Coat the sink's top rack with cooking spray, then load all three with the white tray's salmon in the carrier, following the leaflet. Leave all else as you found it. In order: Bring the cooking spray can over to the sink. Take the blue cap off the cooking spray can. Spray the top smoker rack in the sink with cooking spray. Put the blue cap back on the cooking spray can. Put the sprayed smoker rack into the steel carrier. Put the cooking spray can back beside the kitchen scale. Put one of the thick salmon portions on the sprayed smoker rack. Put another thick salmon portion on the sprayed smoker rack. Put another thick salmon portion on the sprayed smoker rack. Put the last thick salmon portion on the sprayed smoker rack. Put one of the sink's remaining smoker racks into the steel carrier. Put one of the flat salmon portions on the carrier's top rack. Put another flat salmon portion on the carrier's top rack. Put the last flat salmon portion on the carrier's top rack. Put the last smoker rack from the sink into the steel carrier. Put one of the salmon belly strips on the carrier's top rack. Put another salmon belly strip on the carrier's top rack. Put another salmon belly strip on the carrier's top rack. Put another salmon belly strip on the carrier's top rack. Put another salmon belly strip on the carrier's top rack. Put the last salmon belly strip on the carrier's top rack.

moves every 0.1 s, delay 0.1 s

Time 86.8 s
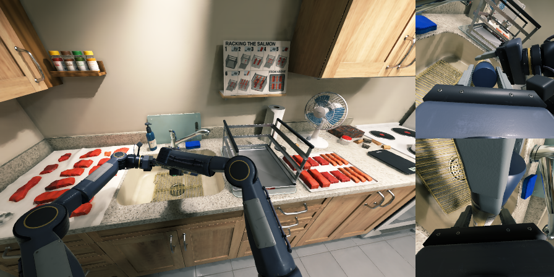C532 R464638394511582556495444583059e528578328 L449625391593528526536457417049e388599298 E492532

R504497505498504500460
R503498504498503500490
R503497504499503499490
R503497504499503499490
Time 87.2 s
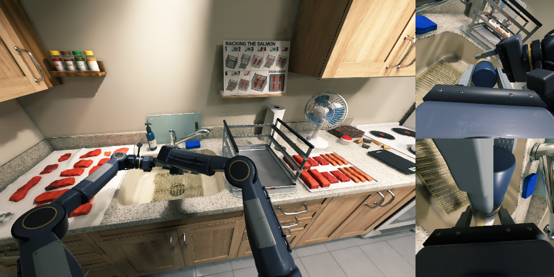C532 R464637395511583555496445583056e528578328 L449625391592528526537458417049e387599298 E492532

hold
hold
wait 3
L501499499500500500500
hold
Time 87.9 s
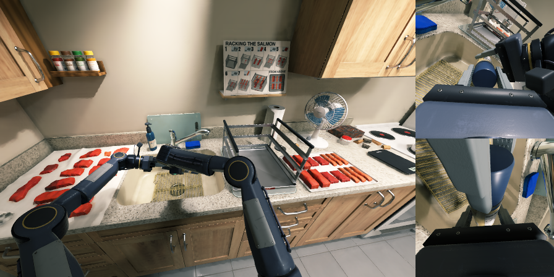C532 R464637395512583554497446584055e527578328 L449625391592529526536458417049e387599298 E492532

hold
hold
hold
L501499499500500500500
hold
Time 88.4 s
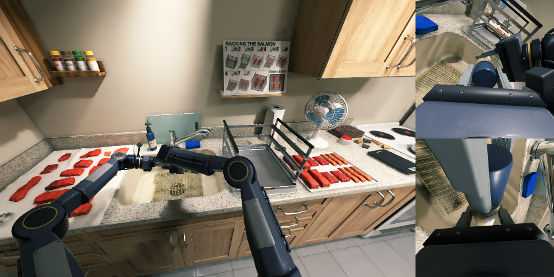C532 R464637396512583554497445584055e527578328 L448625392592528527537458417049e387599298 E492532

hold
hold
L501499499
hold
hold
